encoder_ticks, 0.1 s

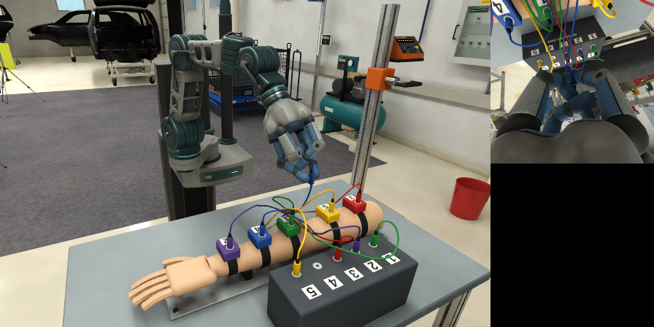R joints 38 -52 9 88 0 43 -20, 706 30 276, 62 16 -77, 61 52 60, 0, tips 0 -15 159, 19 0 159, 0 -15 129, 24 0 98. Torso joints 535. Base. Camera 1150 -339 552, -81 40 -42, 44 90 1
2480,1452,2152,3054,2048,2536,1818,0,0,-15,159,19,0,159,0,-15,129,24,0,98,535,0,0,2048

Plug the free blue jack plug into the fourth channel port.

2493,1489,2234,3038,2029,2412,1699,0,0,-1,152,2,0,152,0,-17,126,23,0,99,535,0,0,2048
